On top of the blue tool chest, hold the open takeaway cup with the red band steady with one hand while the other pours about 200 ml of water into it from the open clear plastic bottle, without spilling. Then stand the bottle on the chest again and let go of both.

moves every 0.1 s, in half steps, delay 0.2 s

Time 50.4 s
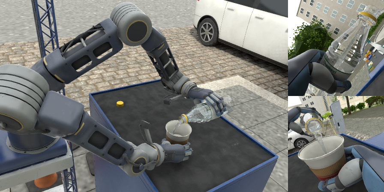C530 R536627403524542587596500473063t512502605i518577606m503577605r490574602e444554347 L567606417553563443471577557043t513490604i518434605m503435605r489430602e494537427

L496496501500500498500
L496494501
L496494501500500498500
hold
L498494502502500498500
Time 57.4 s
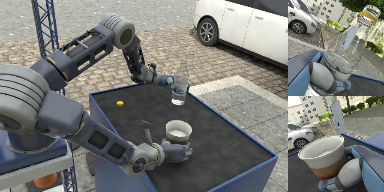C530 R536627403524542587596500473063t512502604i518577606m503577605r490574602e444554347 L554619486560518422420500439043t513490604i518434605m503435606r489430602e482552461

hold
hold
hold
hold
hold
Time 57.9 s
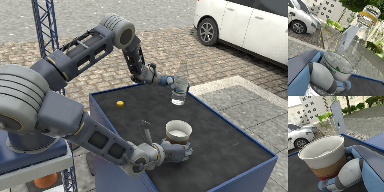C530 R536627403524542587596500473063t512502604i518577606m503577605r490574602e444554347 L554619486560518422420500439043t513490604i518434605m503435606r489430602e482552461

hold
hold
hold
hold
hold
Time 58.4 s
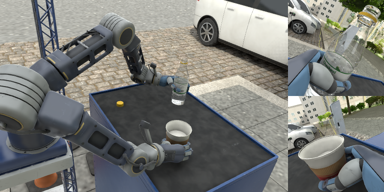C530 R536627403524542587596500473063t512502604i518577606m503577605r490574602e444554347 L554619486560518422420500439043t513490604i518434605m503435606r489430602e482552461

hold
Rt501505501i499496500
hold
hold
hold
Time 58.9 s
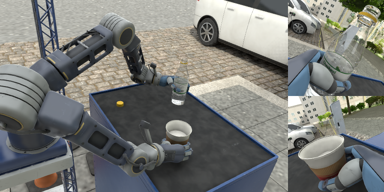C530 R536627403524542587596500473063t513502605i517577605m503577605r490574602e444554347 L554619486560518422420500439043t513490604i518434605m503435606r489430602e482552461

hold
hold
hold
hold
hold
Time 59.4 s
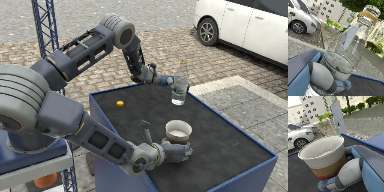C530 R536627403524542587596500473063t513502605i517577605m503577605r490574602e444554347 L554619486560518422420500439043t513490604i518434605m503435606r489430602e482552461

hold
hold
hold
hold
Rt501504500i500497500 L498498500t502484498i500509499m500505498r500502500
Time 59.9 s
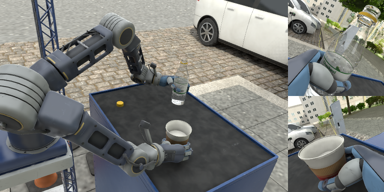C530 R536627403524542587596500473063t513502605i517577605m503577605r490574602e444554347 L554619486560518422420500439043t513490604i518434605m503435606r489430602e482552461

Rt500502500i500499500 Lt501494500i500503500m500502500r500501500
Rt500499500i500501500m500501500r500501500 Lt500501500i500499500m500499500r500499500
Rt500497500i500503500m500503500r500503500 Lt500503500i500497500m500497500r500497500
Rt500495500i500505500m500506500r500506500 Lt500504500i500496500m500495500r500495500
Rt500490499i500511499m500512500r500515500 Lt500514500i500485500m500482499r500488500
